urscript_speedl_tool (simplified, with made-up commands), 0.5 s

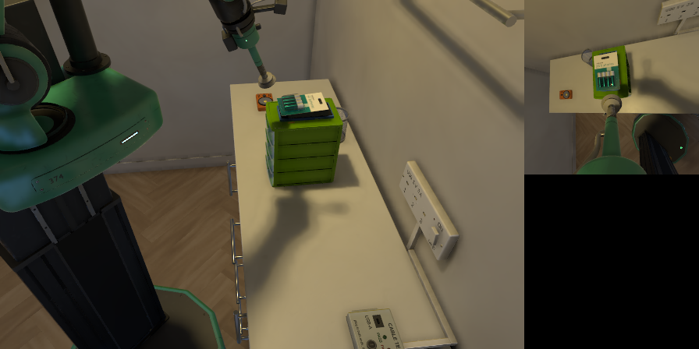R 9 464 820, 31 91 27, 12 25 -96, 40. Camera 1610, 0 69 73, 100 1 0

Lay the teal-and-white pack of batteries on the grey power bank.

speedl(in_tool([-0.003, 0.003, -0.006, 0.00, 0.00, 0.00]), a=5)
rq_move(0)
